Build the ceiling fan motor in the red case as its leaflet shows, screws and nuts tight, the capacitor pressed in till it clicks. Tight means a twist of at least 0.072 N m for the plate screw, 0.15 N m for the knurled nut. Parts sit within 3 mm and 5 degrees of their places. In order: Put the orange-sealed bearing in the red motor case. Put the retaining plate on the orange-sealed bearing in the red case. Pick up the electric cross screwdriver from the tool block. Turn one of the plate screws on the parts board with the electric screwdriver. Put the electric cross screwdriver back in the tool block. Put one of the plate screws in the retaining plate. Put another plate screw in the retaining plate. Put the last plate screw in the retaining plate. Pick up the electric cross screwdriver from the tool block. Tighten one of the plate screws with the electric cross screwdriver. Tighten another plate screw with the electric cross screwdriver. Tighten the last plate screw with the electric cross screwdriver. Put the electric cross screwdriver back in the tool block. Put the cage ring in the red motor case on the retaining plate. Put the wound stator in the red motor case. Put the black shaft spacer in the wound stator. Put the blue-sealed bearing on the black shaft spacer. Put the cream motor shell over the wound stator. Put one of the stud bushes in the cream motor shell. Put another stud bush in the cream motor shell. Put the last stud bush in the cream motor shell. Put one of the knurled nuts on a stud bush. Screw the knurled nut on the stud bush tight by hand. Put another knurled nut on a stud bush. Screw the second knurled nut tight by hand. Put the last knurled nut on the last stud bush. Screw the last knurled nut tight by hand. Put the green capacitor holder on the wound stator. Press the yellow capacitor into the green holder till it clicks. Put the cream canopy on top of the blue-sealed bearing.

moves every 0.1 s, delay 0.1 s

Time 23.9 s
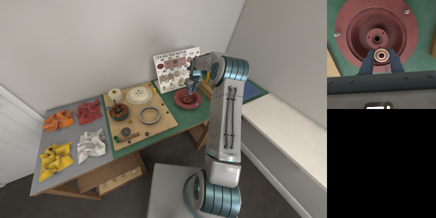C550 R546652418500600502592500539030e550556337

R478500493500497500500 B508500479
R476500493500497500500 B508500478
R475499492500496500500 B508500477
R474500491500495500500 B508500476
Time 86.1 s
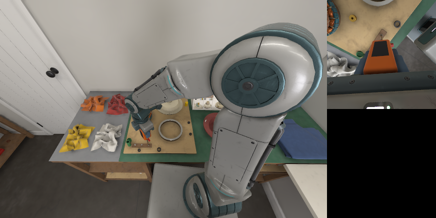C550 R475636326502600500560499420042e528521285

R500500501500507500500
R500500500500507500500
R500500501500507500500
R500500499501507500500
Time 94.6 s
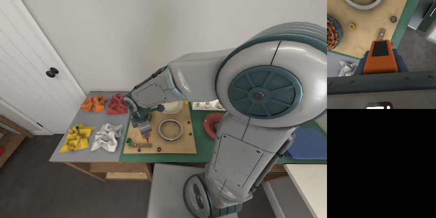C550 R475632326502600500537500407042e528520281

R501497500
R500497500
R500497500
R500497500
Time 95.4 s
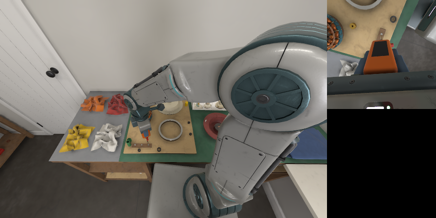C550 R475630326502600500537500407042e529520280

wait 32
R500498500
R500496500
R500495500
R500495499
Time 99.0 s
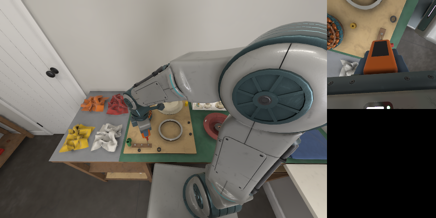C550 R475629326502600501537500407042e529520279

R500495499
R500495500
R500495500
R500496500
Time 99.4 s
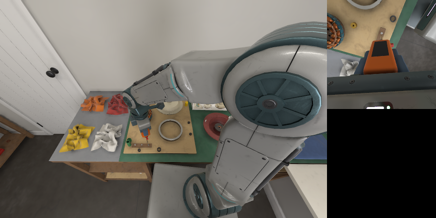C550 R475628326502600501537500407042e529519278

R500496500
R500495500
R500494500
R500494500
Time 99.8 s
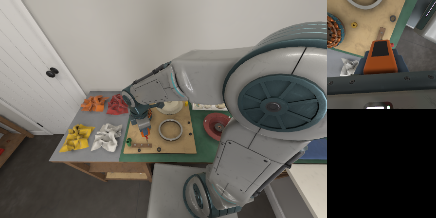C550 R475626326502600500537500407042e529519277

hold
R500498500
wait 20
R501500500
R501501500
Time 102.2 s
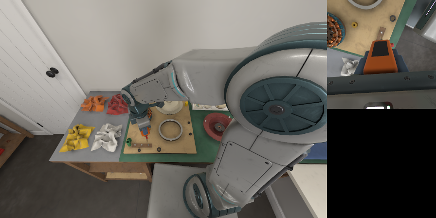C550 R475625326502600501537500407042e529519276

R501502500
R501503500
R501503500
R500503500
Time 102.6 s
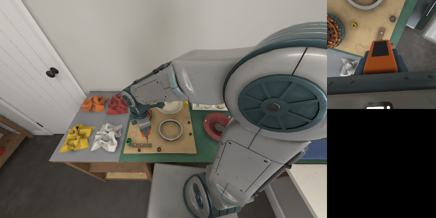C550 R475627326502600500537500407042e529519277

R500503500
R501503500
R501503500
R500503499
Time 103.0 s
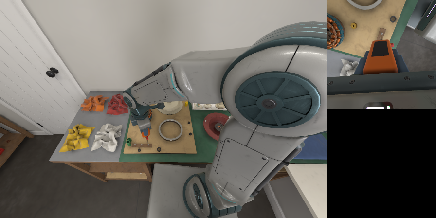C550 R475628326502600501537500407042e529519278

R500502499
R500502500
R500502500
R500503500
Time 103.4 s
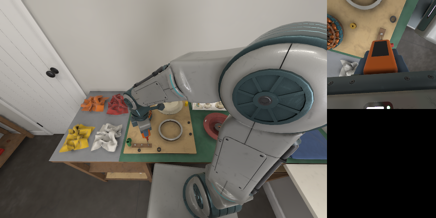C550 R475630326502600500537500407042e529520279

R501502500
R501502500
R501502500
R500503500
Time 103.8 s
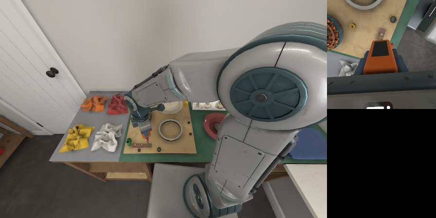C550 R475631326502600501537500407042e528520280

R500503500
R501504499
R501503499
R501503499
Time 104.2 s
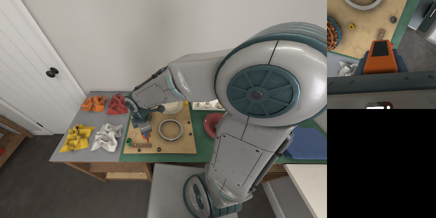C550 R475633326502600501537500407042e528520281

R500502500
R500502500
R500501500
hold
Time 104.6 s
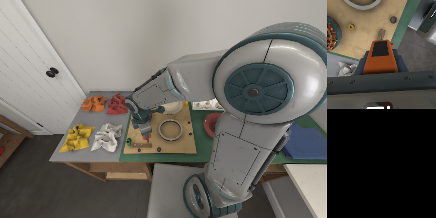C550 R475635326502600500537500407042e528520282

hold
R501499500
hold
hold
hold
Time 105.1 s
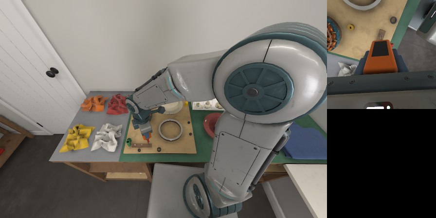C550 R476635326502600500537500407042e528520282

hold
R500500500
hold
R500501500
hold
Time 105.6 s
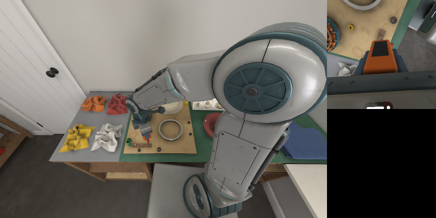C550 R476635326502600501537500407042e528520283

R500501500
hold
hold
R500499500
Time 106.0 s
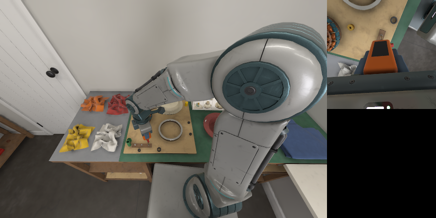C550 R475635326502600501537500407042e528521283

hold
hold
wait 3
R500498500
R500497500
